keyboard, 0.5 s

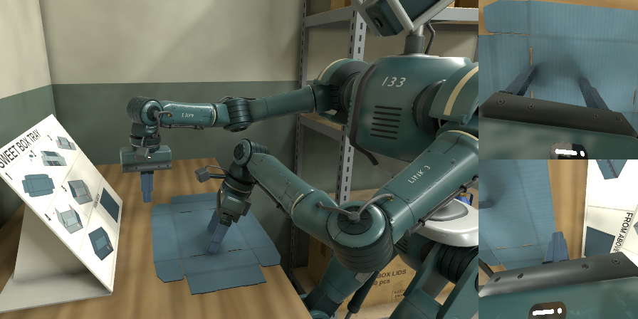R -222 328 786, -5 100 2, -92 -4 -38, 0. L -59 394 713, -41 91 -3, -7 0 100, 89. Base. Camera 410, 0 29 96, 100 0 0

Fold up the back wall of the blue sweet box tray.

R> a14 f60 w5 e1
